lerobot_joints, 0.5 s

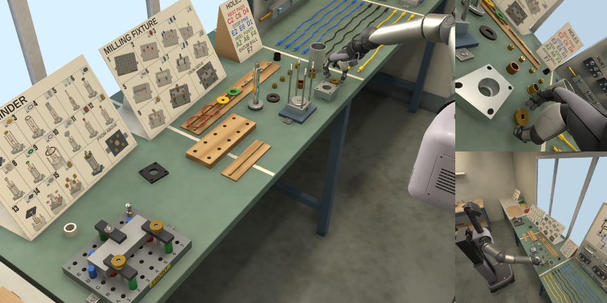R joints 124 64 19 70 -54 -23 -8, 544 -482 868, 0 0 -100, 99 -13 0, 40, tips 12 13 104, 20 65 105, 6 66 105, -8 34 56. Torso joints 753. Base. Camera -34 955 1819, 44 -62 -65, -82 -58 -1
{"j1.pos": 124.2, "j2.pos": 63.9, "j3.pos": 19.2, "j4.pos": 70.2, "j5.pos": -53.7, "j6.pos": -23.4, "j7.pos": -8.4, "grip.pos": 49, "thumb_x.pos": 12.4, "thumb_y.pos": 13.0, "thumb_z.pos": 104.3, "index_x.pos": 19.7, "index_y.pos": 65.3, "index_z.pos": 105.3, "middle_x.pos": 5.5, "middle_y.pos": 65.8, "middle_z.pos": 105.1, "ring_x.pos": -8.3, "ring_y.pos": 33.7, "ring_z.pos": 55.6, "t1.pos": 752.6, "forward.pos": 0.0, "left.pos": 0.0, "turn_left.pos": 0.0}

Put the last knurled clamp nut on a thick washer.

{"j1.pos": 121.0, "j2.pos": 63.7, "j3.pos": 20.7, "j4.pos": 69.3, "j5.pos": -52.4, "j6.pos": -21.8, "j7.pos": -9.5, "grip.pos": 48, "thumb_x.pos": 12.4, "thumb_y.pos": 14.9, "thumb_z.pos": 104.3, "index_x.pos": 19.7, "index_y.pos": 63.3, "index_z.pos": 105.3, "middle_x.pos": 5.5, "middle_y.pos": 63.9, "middle_z.pos": 105.1, "ring_x.pos": -8.3, "ring_y.pos": 33.7, "ring_z.pos": 55.7, "t1.pos": 752.7, "forward.pos": 0.0, "left.pos": 0.0, "turn_left.pos": 0.0}
